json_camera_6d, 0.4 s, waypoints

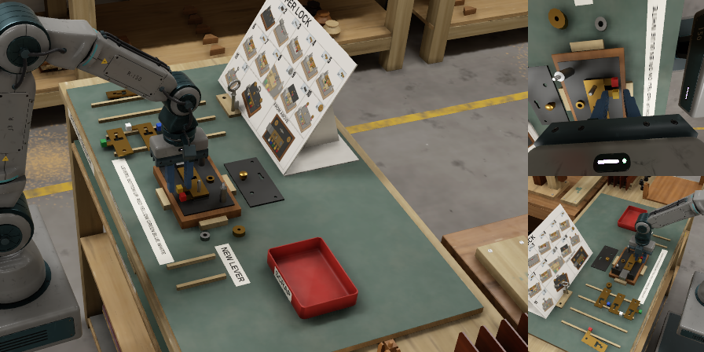R -178 17 1844, -5 79 61, -92 20 -34, 26. Base. Camera 2104, 6 -79 -61
{"arm": {"position": [-0.178, 0.017, 1.844], "rotation": [0.387, 0.580, -0.716, -0.920, 0.198, -0.337], "gripper": 0.026}, "base": [0.000, 0.000, 0.000]}

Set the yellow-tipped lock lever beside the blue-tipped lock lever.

{"arm": {"position": [-0.178, 0.018, 1.846], "rotation": [0.387, 0.580, -0.717, -0.920, 0.198, -0.337], "gripper": 0.026}, "base": [0.000, 0.000, 0.000]}
